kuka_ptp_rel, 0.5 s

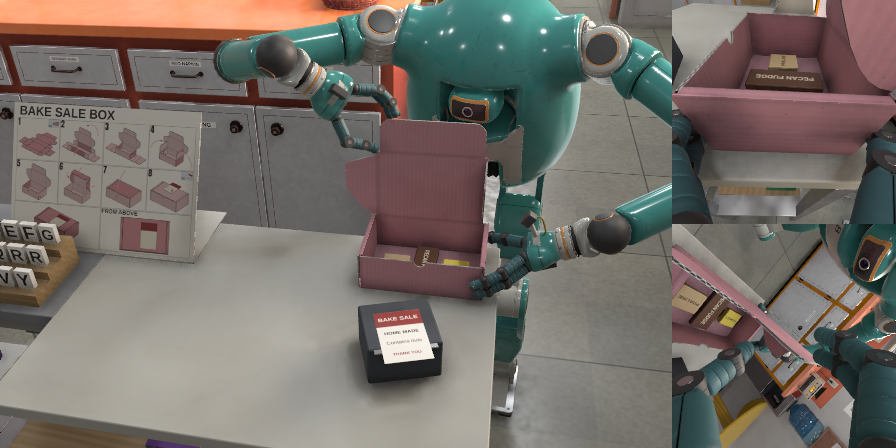R joints 84 76 -34 107 136 -84 -93, 411 -131 1023, -32 69 -65, -74 25 63, 57, tips 0 -38 146, 12 36 147, -12 36 146. L joints 59 70 -55 110 135 -29 12, 459 77 792, 11 -91 -40, -99 -12 0, 126, tips 0 82 141, 12 -81 142, -12 -79 143. Torso joints 388. Base. Camera 1535 233 1600, -77 -32 -55, -35 93 -5

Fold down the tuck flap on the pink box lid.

R: PTP_REL {A1 -5.50, A2 3.67, A3 -2.03, A4 4.09, A5 3.26, A6 12.12, A7 13.61}
R: GRIP(56.6)
L: PTP_REL {A1 -0.17, A2 -0.16, A3 -0.02, A4 -0.18, A5 0.02, A6 -0.06, A7 -0.17}
L: SET_middle({middle_x 0.0, middle_y 1.0, middle_z 0.0})
SET_torso({t1 1.0})
